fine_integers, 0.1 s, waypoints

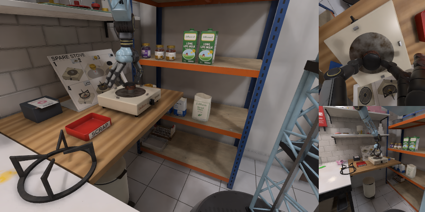R 618 -401 133, 0 0 -100, 77 63 0, 47, tips 0 -37 176, 30 116 164, 0 34 178, -30 114 166. Base. Camera 379 395 379, 9 -90 -43, -99 -10 1
61825,-40097,13337,-13412,-28356,12,4749,0,-3696,17588,3034,11607,16421,0,3383,17783,-3034,11362,16561,0,0,0

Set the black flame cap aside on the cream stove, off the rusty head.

61817,-40069,13920,-13331,-28396,52,3142,0,-2512,17331,3034,10332,17221,0,1702,17341,-3034,10055,17295,85,0,0
